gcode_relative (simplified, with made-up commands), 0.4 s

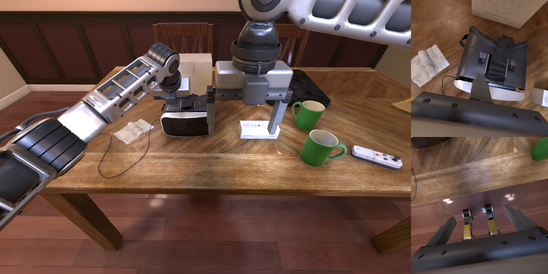R 396 -78 232, 0 0 -100, 0 -100 0, 110. L 659 95 124, 47 1 -88, 2 -100 0, 0. Head -1 42. Camera 124 -1 448, 75 -1 -66, -1 -100 0

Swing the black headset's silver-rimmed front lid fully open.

T1 G91 G1 X2.8 Y0.2 Z-2.0 A-1.0 B-1.0 C1.5 S80.0
T2 G91 G1 X-1.0 Y1.0 Z-3.3
